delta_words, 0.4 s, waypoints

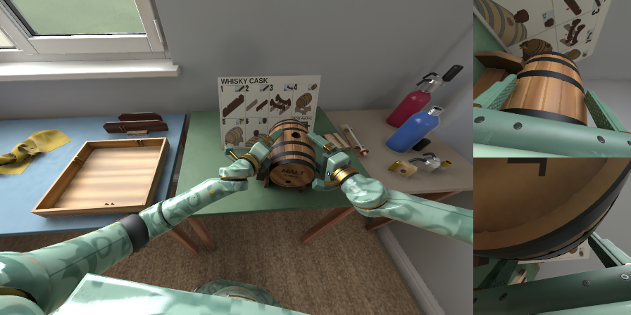R 254 393 367, -34 16 93, -29 -96 6, 110. L 120 392 388, 61 17 77, 31 -95 -4, 110. Base. Head 8 50. Camera 1307, 0 77 64, 100 0 0

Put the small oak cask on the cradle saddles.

R left 6 down 1 tipleft 1 L right 6 down 2 near 2 cw 1 tipright 1 close 1 B500500500
